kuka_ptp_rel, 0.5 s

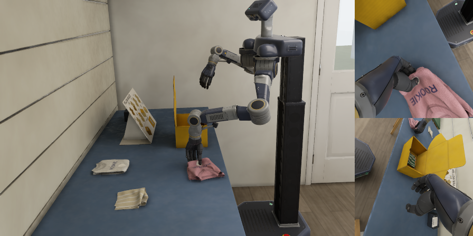R joints 101 73 -70 120 -82 89 125, 331 -343 273, 17 -26 -95, 38 91 -18, 45, tips 15 17 124, 21 76 126, 4 77 125, -13 77 121, -27 79 109. L joints 67 59 -96 78 -111 75 117, 431 355 23, -11 46 -88, -19 86 47, 1, tips 16 -42 122, 21 -58 124, 4 -58 124, -13 -55 122, -28 -57 109. Torso joints 636. Base. Camera 495 1920 728, 2 -96 -29, -100 -1 -4

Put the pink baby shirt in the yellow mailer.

L: PTP_REL {A1 0.94, A2 2.03, A3 1.18, A4 2.28, A5 1.49, A6 2.29, A7 0.53}
L: GRIP(0.0)
